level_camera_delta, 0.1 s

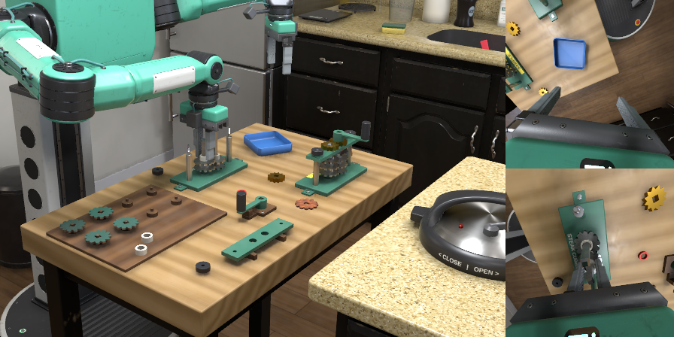R -105 637 1559, 1 100 0, 81 -1 -59, 21. L 77 496 1853, 0 100 -2, -31 2 95, 110. Base. Camera 699, 1 40 92, 100 -1 0

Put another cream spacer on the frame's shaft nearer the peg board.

R500500500500500500492 B500500500
